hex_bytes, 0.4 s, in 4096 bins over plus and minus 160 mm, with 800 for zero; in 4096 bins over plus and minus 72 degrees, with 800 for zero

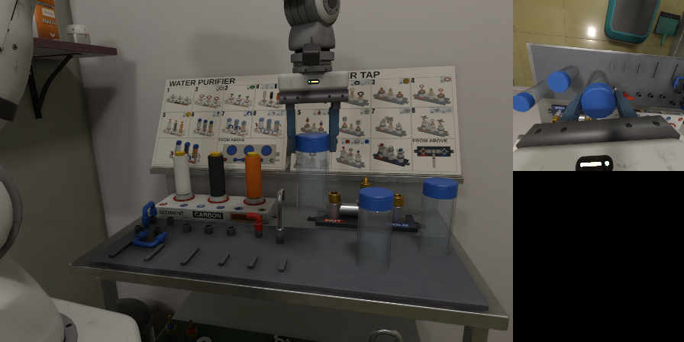R 93 108 580, 0 100 0, -100 0 8, 57. Camera 343, -1 25 97, 100 4 0

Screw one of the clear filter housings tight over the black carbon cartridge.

436AB968A7F67FF3BE91D
